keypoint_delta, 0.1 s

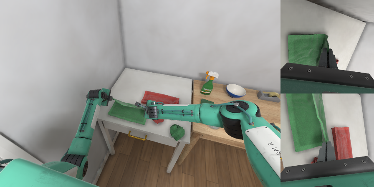R 39 704 580, -19 70 69, 21 -65 73, 2. L -217 702 671, 19 76 62, 21 -65 73, 3. Base. Head 16 44. Camera 1586, 0 70 72, 100 0 0

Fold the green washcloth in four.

R495511488501499500499506494 L496511487498505495500499501 B500500500 E501500
